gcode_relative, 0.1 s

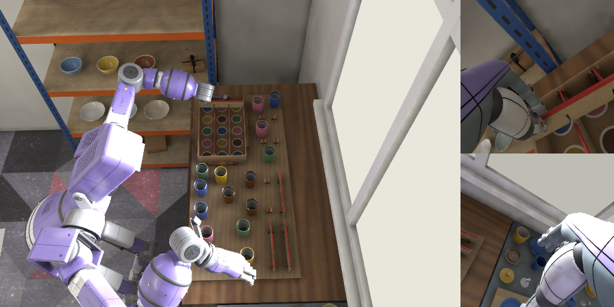R 555 -174 357, 0 0 -100, 100 0 0, 96, tips 15 -12 123, 21 106 124, 4 106 125, -13 107 122. L 314 659 107, -8 6 -100, 22 -97 -7, 0, tips 15 -42 124, 23 -54 125, 6 -55 125, -10 -43 56. Base. Camera 632 -547 1506, -10 55 -83, 99 15 -2

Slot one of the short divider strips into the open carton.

T2 G91 G1 X-0.2 Y-0.3 Z-6.6 A0.2 B-0.7 C0.1 S0.0
